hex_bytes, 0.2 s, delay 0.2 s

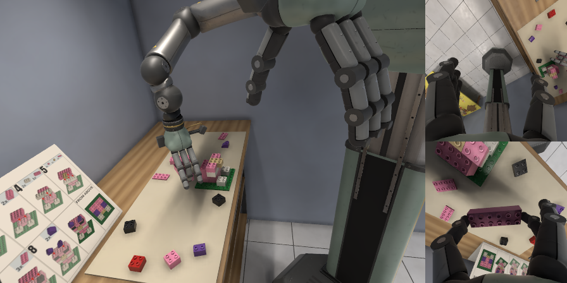R -142 420 634, 0 100 1, 46 1 -89, 90, tips 0 -57 145, 23 81 144, 0 51 147, -23 87 141. L 91 103 263, 0 100 0, -61 0 79, 126, tips 0 76 145, 23 -74 147, 0 -74 147, -23 -74 147. Base. Camera 555, -5 46 88, 99 11 0

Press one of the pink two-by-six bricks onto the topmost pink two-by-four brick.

8D972A7E78017FF9CD667800800800800800800800800800800800800800800800800800800000800800800800800800800800800800800800800800800
